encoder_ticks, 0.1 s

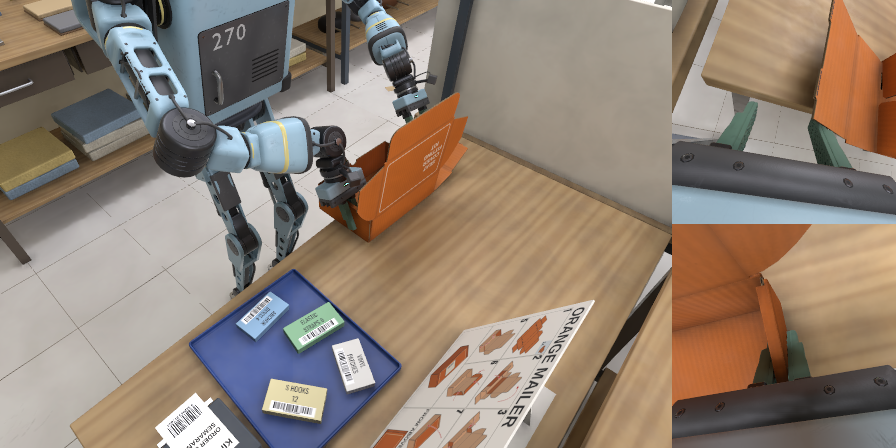R joints 79 18 -102 92 36 -71 -88, 493 -51 812, 47 -2 -88, -5 -100 0, 9. L joints -5 58 -16 117 22 -38 -130, 391 369 805, 66 -12 -74, 2 -98 18, 62. Torso joints 495. Base. Camera 965 -615 1582, -47 50 -73, 72 69 0
2952,2252,884,3090,2463,1242,1047,9,1989,2707,1868,3374,2301,1615,571,62,495,0,0,2048

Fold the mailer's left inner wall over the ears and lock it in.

2945,2249,873,3085,2431,1250,1059,8,2006,2740,1871,3438,2319,1566,583,62,494,0,0,2048
